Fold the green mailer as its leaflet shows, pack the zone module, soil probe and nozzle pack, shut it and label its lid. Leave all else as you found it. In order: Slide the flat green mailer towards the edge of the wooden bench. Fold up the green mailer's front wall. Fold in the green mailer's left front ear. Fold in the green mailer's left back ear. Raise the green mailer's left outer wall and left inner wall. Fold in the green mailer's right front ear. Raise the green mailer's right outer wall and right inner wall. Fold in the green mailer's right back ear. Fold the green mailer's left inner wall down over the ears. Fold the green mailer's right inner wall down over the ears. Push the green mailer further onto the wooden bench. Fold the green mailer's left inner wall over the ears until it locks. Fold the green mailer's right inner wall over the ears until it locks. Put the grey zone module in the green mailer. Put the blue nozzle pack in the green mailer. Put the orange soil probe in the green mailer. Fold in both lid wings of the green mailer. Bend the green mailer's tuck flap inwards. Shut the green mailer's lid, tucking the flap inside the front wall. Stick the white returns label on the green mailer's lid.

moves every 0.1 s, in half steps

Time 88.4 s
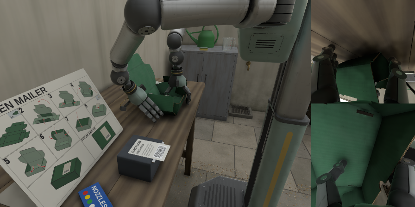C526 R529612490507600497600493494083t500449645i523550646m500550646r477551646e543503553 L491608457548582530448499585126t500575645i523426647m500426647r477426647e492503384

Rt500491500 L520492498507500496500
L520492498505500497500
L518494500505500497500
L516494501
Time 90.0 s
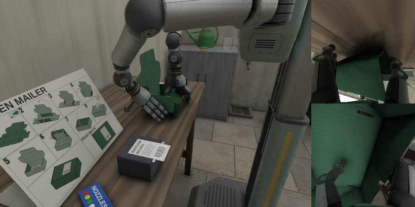C526 R529612490510599495599490499084t500448645i523550646m500550646r477551646e544503553 L495607455550579534445499583126t500577644i523426647m500426647r477426647e494504378

R499518506495490485500t500488500 L511494504503500497500t500492504r500500499
R499518506497492484500 L513494503503500497500
R501518504497492486500 L515492505501496496500
L518490506500488490500
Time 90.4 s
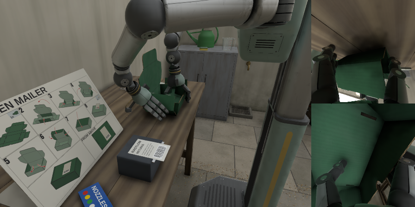C526 R529611491513599494599487503083t500450645i523550646m500550646r477551646e544502554 L496606456551578537441501580126t500575645i523426647m500426647r477426646e494504376

Rt500486499 L521490510499482484500
R502520502i500499501 L521488512498478482500
L519490510499484484500t500493502r500500501
Rt500486499 L513492505500494492500
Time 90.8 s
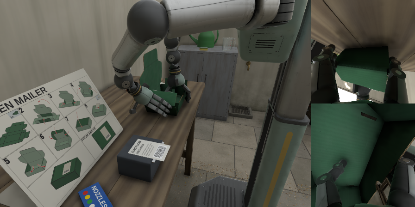C526 R529611491513599494599487503083t500449645i523550647m500550646r477551646e544502554 L498605458553573542430510571126t500576645i523426647m500426647r477426646e495507373

Rt500485499 L511496504502500498500
hold
Ri500499500 L509496502
L511494506502496498500
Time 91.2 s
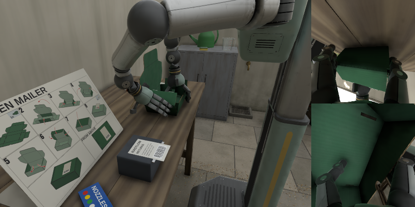C526 R529611491513599494599487504083t500449645i523550647m500550646r477551646e544502554 L498604458553573543429511570126t500576645i523426647m500426647r477425647e496508372

L515492511500486490500r500501500
Rt500484498 L520490516499478486500
Ri500500499 L520488518499474486500r500501500
L520490518499472488500
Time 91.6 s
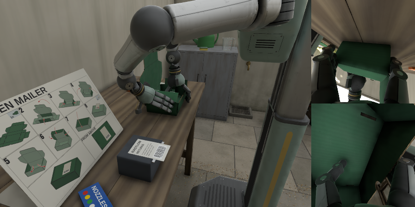C526 R529611491513599494599487504084t500449645i523550647m500550646r477551646e544502554 L500602461551569551419519555126t500576644i523426647m500426647r477426646e498511368

R500520502 L520492518498472490500
L518496517501478496500
Rt500484499 L515502511503488503500
L511504504504496509500t500491504r500502501
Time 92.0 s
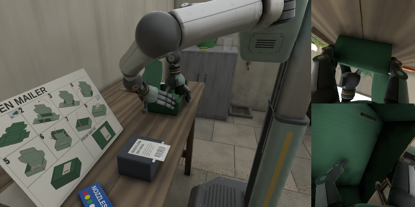C526 R529611491513599494599487504084t500448645i523550646m500550646r477551646e544503554 L502602463544568558412520544126t500576644i523426647m500425647r477425646e501514361

L511508502505500513500m500501500
L513510501504500511500
L512510499502500508500r500503502
Lm500505502r500504502
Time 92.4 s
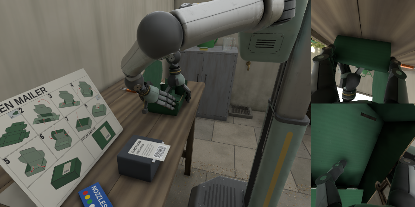C526 R529611491513599494599487504084t500448645i523550646m500550646r477551646e544502554 L502602463541569560411515543126t500575645i523426647m500423645r477424646e502514360

Rt500483498i500501501 L513510501t500493503
Lm500506502
L512510499503500503500r500505502
Rt500484498 L510508498504500499500m500507503
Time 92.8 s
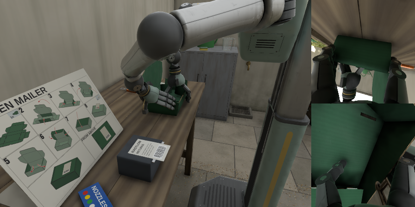C526 R529611491513599494599487504084t500448645i523552647m500550646r477551646e544503554 L502602463542568561411516544126t500576645i523426647m500424645r477425647e502514360

Ri500499500 L509508496507498496500m500507503
L507508496511498494500m500507503
L507508496515496493500
Ri500499500 L507508496514496491500m500507502r500504501
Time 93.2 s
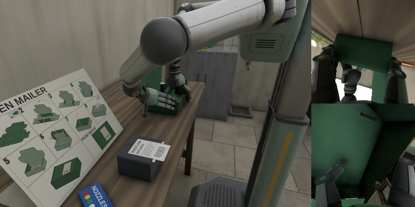C526 R529611491513599494599487504085t500448645i523551647m500550646r477551646e544503554 L502602463545559567412517544126t500577645i523426647m500425646r477426647e503517358

L510510498513496495500t500491503
Rt500485499i500499500 L510514498510496508500
L512518498505496513500
Ri500499500 Lm500508503
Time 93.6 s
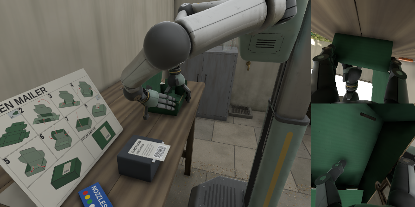C526 R529611491513599494599487504085t500448645i523551647m500550646r477551646e544503554 L502602463543555571411513544126t500575645i523426647m500423645r477426646e505519355

Lt500492503m500509504
Rt500486499 Lm500510504
hold
Lm500511505
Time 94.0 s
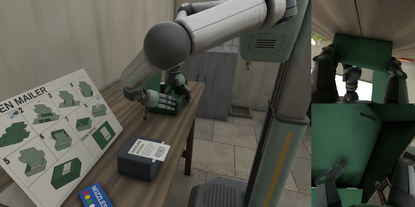C526 R529611491513599494599487504084t500448645i523551647m500550646r477551646e544503554 L502602463543555571411513544126t500575645i523426647m500423645r477426646e505519355

R502506500500504490500
R505490497499508488500i500499499 Lm500512505
R510472488498514490500t500491499
R518456478492520493500t500504500i500501500 Lm500513505
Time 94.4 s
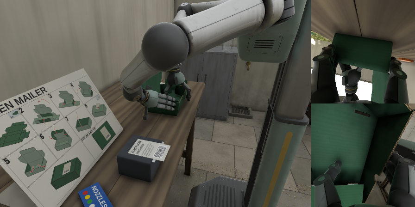C526 R530607489517598491598483496096t500436644i523549646m500550646r477551646e544502554 L502602463543555571411513544126t500575645i523426647m500423646r477425646e505519355

R524452468489524496500t500510501 Lt500493503m500514505
R525456464485526499500t500511501e516492525 Lm500515505r500505502
R521462457483526497500 Lm500515505
R517468447483524495500 Lm500515505
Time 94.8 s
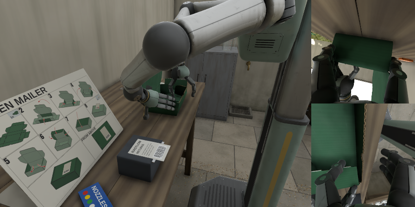C526 R535598479515596477596480479086t500446645i523551647m500550646r477551646e548500559 L502602463543555571411513544126t500576645i523426647m500424646r477426647e505518355

R513480446483520495500 Lm500516505
R510490451483518495500
R504506462485514497500
R499524476488510501500 Lm500517506
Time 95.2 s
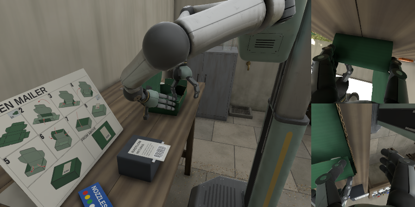C526 R536598469514593465592475470085t500447645i523551647m500550646r477551646e549505561 L502602463543555571411513544126t500576645i523426647m500424646r477426647e505518355

R496532480492506502500
R496532480 Lm500518506
R495530478
R495526478
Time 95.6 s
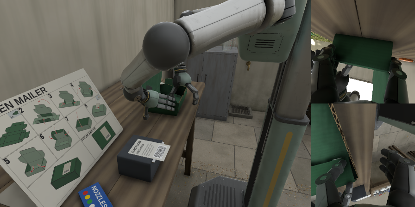C526 R534604464513592463591474469085t500447645i523551647m500550646r477551646e548512558 L502602463543555571411512544126t500576645i523426647m500424646r477427647e505518355

R497516486 Lm500519505r500503501
hold
R502500500 Lr500502501
hold
Lm500520506
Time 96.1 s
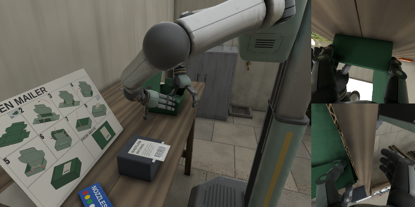C526 R534606463513592463591475469085t500448645i523551647m500550646r477551646e547513556 L502602463543556571411512544126t500576645i523426647m500424646r477427647e506518355

R500500492t500501499 L510510500
R496502480 L510506500r500501501
R495502477500498500500 L511504502m500520506
R495500478 Lt500491504m500520506
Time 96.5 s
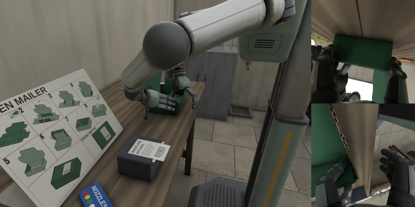C526 R533606460513592463591474469084t500449644i523551647m500550646r477551646e545514553 L503602463543556571411512544126t500576645i523426647m500425646r477427647e506518354

R496500480 Lr500501500
R496498480t500499500 L507506505m500520506
R496500480t500499501 L508508507m500521506
R495504485t500498501 L508510507r500501500
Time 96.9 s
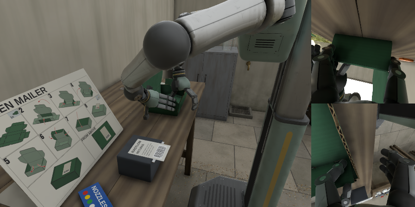C526 R532607458513593464591475467082t500450644i523551647m500550646r477551646e543514550 L502602462543556571411512544126t500575645i523426647m500424646r477426647e506518354

R497506486e497500495 L510514508t500492503
R497508486t500496501 L509516506m500523507
R497508486 L509520506m500524507
R497508486t500496501 L509522506t500493502m500525507
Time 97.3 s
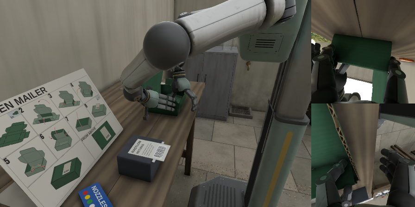C526 R532608458512593464591475466083t500449645i523551647m500550646r477551646e543514550 L502603463544556571411512545126t500574646i523426647m500423645r477424646e505519355

Rt500496501 L511522504t500494502
R497504486 Lm500527508r500504502
Rt500496500 Lt500495502
Lm500528508r500505502
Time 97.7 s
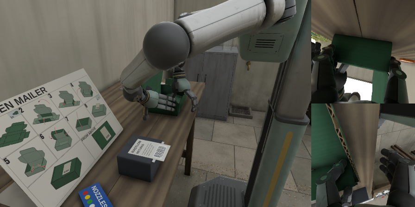C526 R532609458512593464591475466084t500449645i523551647m500550646r477551646e543515549 L502603463544555571412513545126t500574646i523426647m500423645r477424646e505519356

Lt500496502
R502496500t500496500 L511518502m500529508
R506488517496496499500t500496500 L508514500t500496502r500505502
R504470536505500495500 L508512500t500495502m500529507r500505502
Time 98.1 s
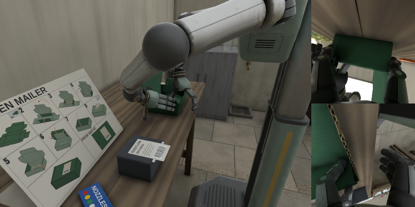C526 R532607460513592464591474466086t500446645i523551647m500550646r477551646e544514552 L503603462544555571412513545126t500576645i523426647m500425646r477426646e505519355

R500450549515504493500 L506508499
R497444554519510494500 Lt500494502m500529507
R495454554522516495500
R496466556522520497500t500502500 Lm500526506
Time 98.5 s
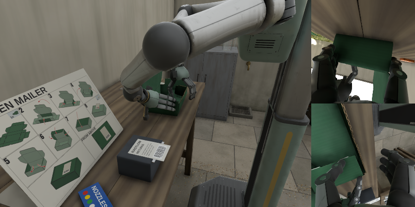C526 R531596471514596476586477454087t500445645i523551647m500550646r477551646e544504554 L503602462544555571412513545126t500576645i523426647m500428648r477426647e505518355

R494476559522524499500
R492480559523526501500t500503500 Lm500524505
R492480557521526502500t500502500e502454502 Lt500493502
R492484559521526502500e502442500 Lm500523505e503500495
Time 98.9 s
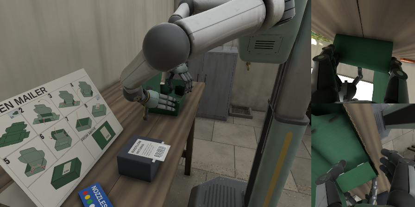C526 R529592484510599490575486435085t500447645i523551647m500550646r477551646e545496556 L503602462545555570412513545126t500576645i523426647m500428647r477426646e505519355

R491486563519528504500e508456507 Lr500505502
R488492576513528505500e523476532 Lt500493503m500522505
R488500590509528506500 Lm500521505
R486502599506530509500 Lm500520505
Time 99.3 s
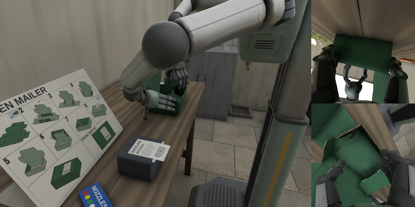C526 R526591502504600498559496419085t500448645i523551647m500550646r477551646e550490562 L503602462544555571412513545126t500575645i523426647m500429648r477425646e505518355

R488506597504530509500 Lm500519505
R490516578504524507500 L507510503502496510500r500506502
R492530557503516505500 Lm500518505
R496546529503508503500 Lt500494503m500517504
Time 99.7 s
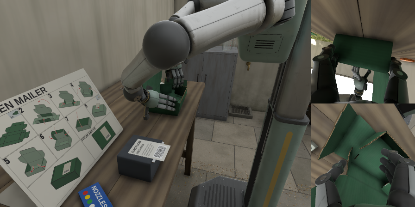C526 R523596518499600500545501411085t500448645i523551647m500550646r477550646e560492573 L503602462544555571412513545126t500575645i523426647m500429648r477425646e505518355

R500558508500504502500e493530495 L504512501r500507503
R504544489e485522487 Lm500516504
R507520474 Lm500515504
R507506466 Lr500508503
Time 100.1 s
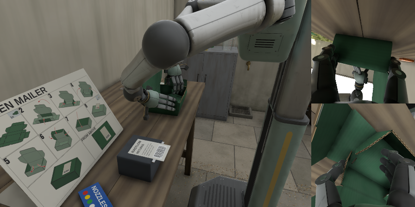C526 R524604514499600500544501410085t500448645i523551647m500550646r477550646e557497571 L503602462544555571411513545126t500575645i523426647m500429648r477425646e505518355

R506500462 Lm500514504
R500498463
R495496466 Lm500513504r500509503
R495470478 Lt500495502m500512503
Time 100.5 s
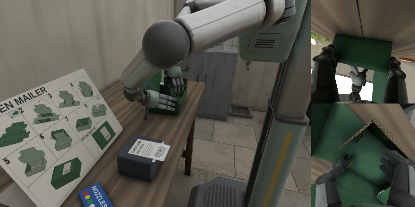C526 R523603507499600500544501410085t500447645i523551647m500550646r477550646e553498566 L503602462544555571411513545126t500575645i523426647m500429648r477424646e505518355

R501434494498498500500
R506422507495488503500 Lm500511503r500510504
R510434516491480504500
R510442520485474505500 Lm500510503
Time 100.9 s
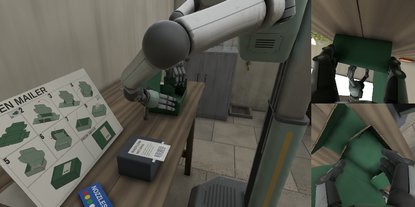C526 R524588508497600495553497415085t500448645i523551647m500550646r477550646e557490570 L503602462544555571411513544126t500575645i523426647m500429647r477424646e505518355

R513446522483468508500e562472550 Lr500511504
R514458530484468510500 Lm500509503
R517472541484468510500 Lt500495501
R519488559484468512500 Lm500508503r500512504
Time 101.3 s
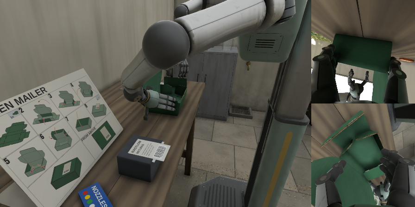C526 R527580515492598481573492432085t500448645i523551647m500550646r477550646e574486583 L503602462544555571411513545126t500575645i523426647m500429648r477424646e505518355

R522502573486470513500 Lt500496501m500507503
R525510579487470515500
R525512579487468515500 Lm500506502r500513504
R522512577487468515500
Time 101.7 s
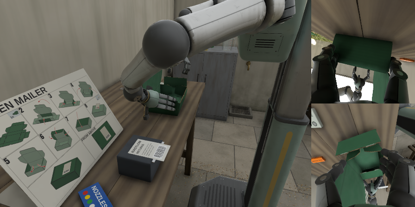C526 R532582532488594468587495452085t500448645i523551647m500550646r477550646e598492593 L503602462544555571412513545126t500575645i523426647m500429648r477425646e505518355

R522514577487470515500 Lt500497502m500505502
R518530568487474515500 Lr500514505
R516552556488480513500 Lm500504501
R512574538490490508500 Lm500503501
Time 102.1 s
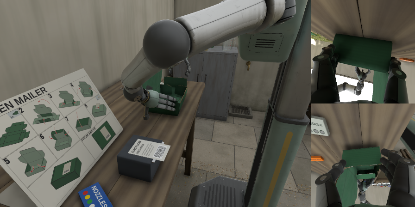C526 R536590545485589457595500467085t500448645i523551647m500550646r477550646e613497596 L503602462544555571411513545126t500576645i523426647m500429648r477425646e505518355

R508590527489498504500
R507566515 Lm500502501
R503526505498500502500 Lm500502500r500515505
R502502500 Lt500497501
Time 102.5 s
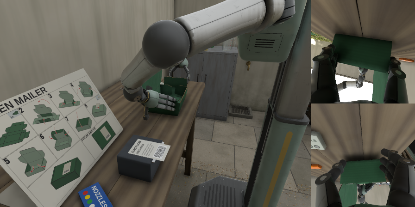C526 R537602548484587452595500468085t500448645i523551647m500550646r477550646e613502596 L503602463544555571411513545126t500575645i523426647m500428647r477424646e505518355

Lm500502500r500516505
hold
Lm500501501r500516505
Lt500497501m500500501r500516505
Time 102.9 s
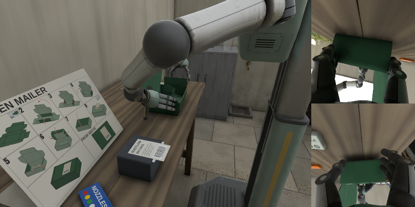C526 R537602548484587453595500468085t500448645i523551647m500550646r477550646e613502596 L503602463544555571411513545126t500575645i523426647m500428647r477425646e505518355

R498498498 Lr500517505
hold
Lm500499500
Lm500499499
Lr500517505
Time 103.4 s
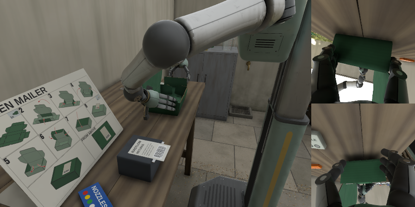C526 R536602548484587453595500468085t500448645i523551647m500550646r477550646e613502596 L503602463544555571411513545126t500575645i523426647m500428648r477425646e505518355

R499482496504500499500 Lm500499499r500518505
R493442485513498495500 Lm500498499
R489418470521496492500
R490426445522496489500e439458492 Lr500518506
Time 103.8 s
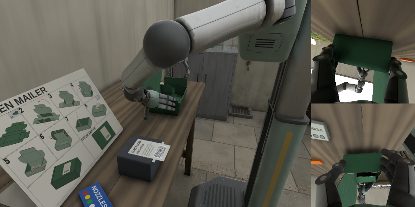C526 R535591545487591460595500469085t500448645i523551647m500550646r477550646e610498596 L503602463544555571411513545126t500576645i523426647m500427647r477425646e505518355

R492446422519496486500
R496466405515496485500 Lr500518506
R498480394511496485500 Lr500519506
R502490393507498486500 Lm500499500
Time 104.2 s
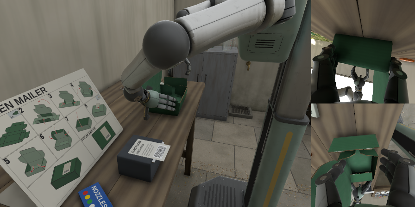C526 R533583525498596472596493471085t500448645i523551647m500550646r477550646e589491591 L503602463544555571411513545126t500576645i523426647m500426646r477425646e505518355

R504500395504498489500e400490454
R508510394500500490500 Lm500499500
R509516396498500490500
R509518396496500491500
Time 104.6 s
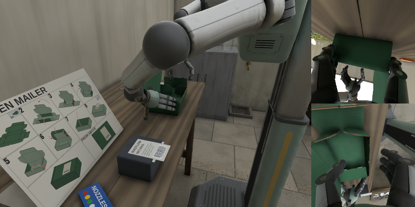C526 R534585502506596473595486472085t500448645i523551647m500550646r477550646e568492580 L503602463544555571411513545126t500576645i523426647m500425646r477425646e505518355

R509518398496500491500 Lm500501500r500520506
R507520400496500491500e429522433
R509526406494502493500e439528435
R509538416492502493500e454540446 Le505504495
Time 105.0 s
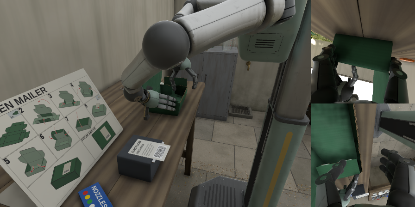C526 R535590480513595471593479472085t500448645i523551647m500550646r477550646e553497566 L503602462544555571411513545126t500576645i523426647m500426646r477426647e505517355

R506544433491502494500
R503540458489504498500
R495532475490506502500
R496536480494504501500 Lt500496502
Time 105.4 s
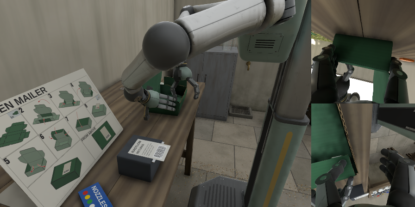C526 R535599468514592464592475471085t500448645i523551647m500550646r477550646e549506560 L503602463543555571411513544126t500576645i523426647m500426646r477426647e505518355

R495536478496502501500
R493532475 Lm500501501
R493522475
R494512473 L504508499
